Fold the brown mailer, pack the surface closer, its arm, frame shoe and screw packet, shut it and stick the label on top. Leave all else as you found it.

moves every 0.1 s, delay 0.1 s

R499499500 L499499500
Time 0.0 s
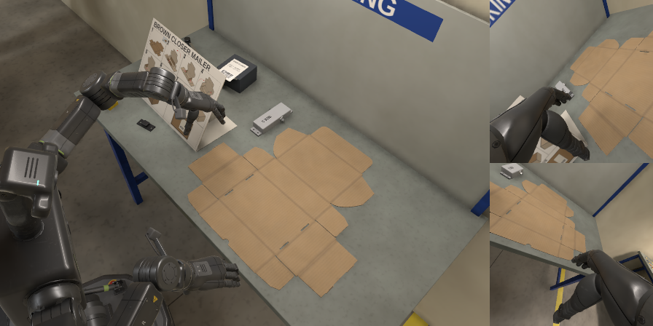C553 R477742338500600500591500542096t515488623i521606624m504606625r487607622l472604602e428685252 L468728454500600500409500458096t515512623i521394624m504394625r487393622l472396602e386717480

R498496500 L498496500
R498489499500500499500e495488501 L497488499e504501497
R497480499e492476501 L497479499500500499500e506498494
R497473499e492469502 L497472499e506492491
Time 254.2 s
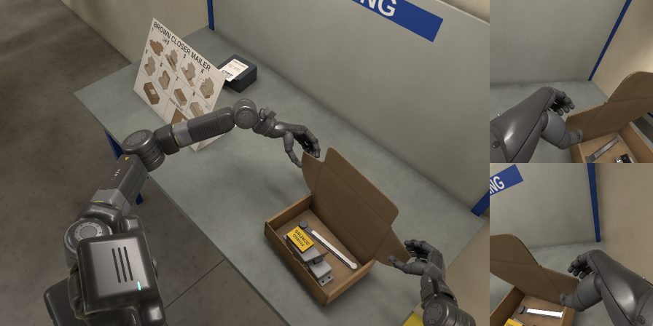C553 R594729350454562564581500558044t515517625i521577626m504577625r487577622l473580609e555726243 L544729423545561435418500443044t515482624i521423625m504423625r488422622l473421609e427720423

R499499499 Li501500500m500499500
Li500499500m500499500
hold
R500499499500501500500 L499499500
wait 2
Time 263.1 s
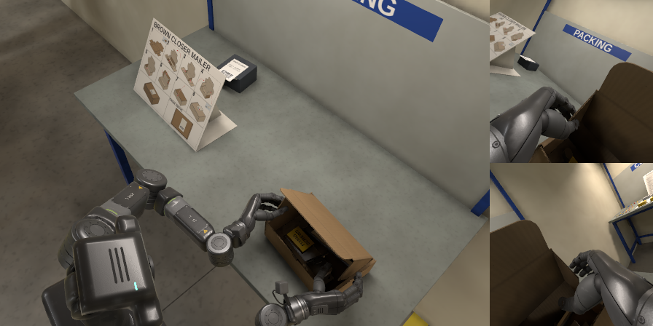C553 R560746345550524583586477455060t515509625i521586625m504584625r488584622l473585610e542754245 L526746394595522520515523404001t516461624i521443626m505447626r488448620l472451609e427750411

hold
hold
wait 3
R500499498500499500500
R498495494496494500500 Lt499490497m500510494r500499500
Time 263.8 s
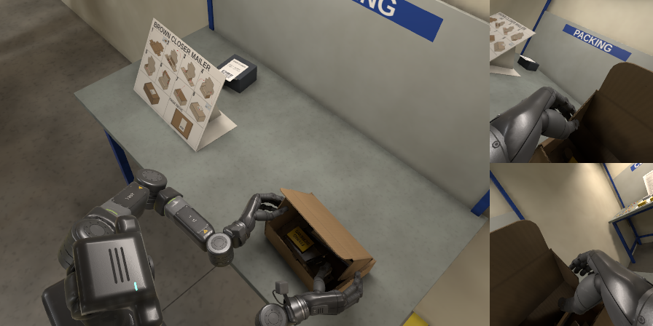C553 R560746345549524584586477455060t515509625i521584626m504584625r488585622l472587609e542754245 L526746394595522520515523404001t516461624i521443626m505447626r488448620l472451609e427750410

R495492489491489500500
R493489486489486500500
R492489486489485500500
R493489487489485500500
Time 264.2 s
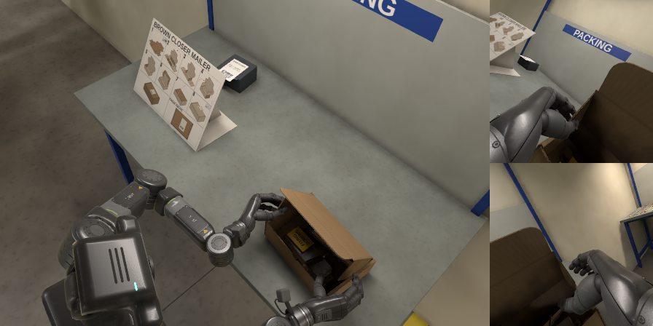C553 R557743340534536587593472475060t515509625i521584626m504584625r488585622l472587609e545746233 L526746394595522520515523404001t516462624i521444626m504448625r488447620l472451609e427750411

R495489486489485500500e507466467
R501489484488485499500e505460463
R507489483488485498500
R512488482488485498500
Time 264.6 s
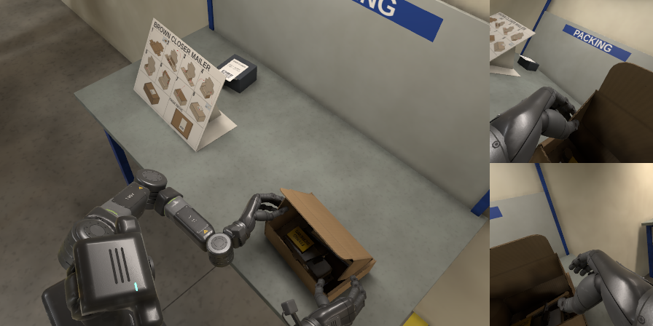C553 R556740334516550585595469500060t515509625i521584626m504584625r488585622l472587609e547731218 L526746394595522520515523404001t516462624i521444626m504448625r488447620l472451609e427750411

R513486483487486499500
R515479489486488499500
R515471498485490500500 L502503498
R514464506484492501500 Li499510496r500499500
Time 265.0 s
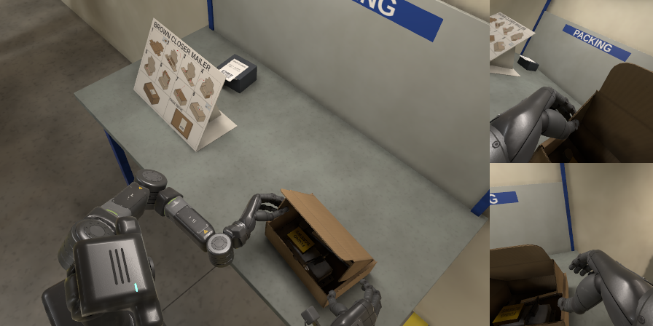C553 R561732329503566575593470523060t515509625i521584626m504584625r488585622l472587609e546717210 L527746393595522520515523404001t516462624i521444626m504449625r488447620l472451609e427750410

R513460510483493502500
R512459512482493502500
R510459514482493502500e517472534 L501502499
R505464519483492500500e515469541
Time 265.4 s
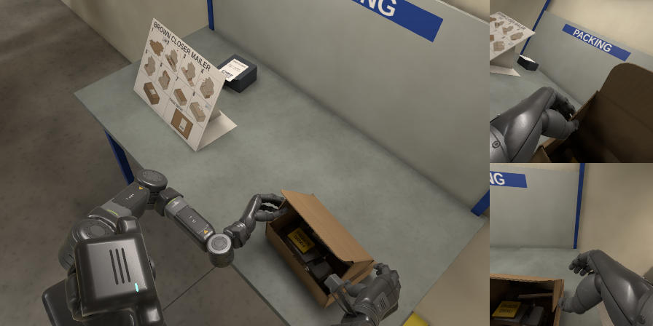C553 R566716333494582557590480538060t515509625i521584626m504584625r488585622l472587609e552706221 L527746393595522520514523404000t516462624i521444625m504449625r488446620l472451609e427750410

R499471526483492498500e514472547
R489482536484492495500e512476557
R480492545485492493500e509480561
R475497550487491491500e503478563
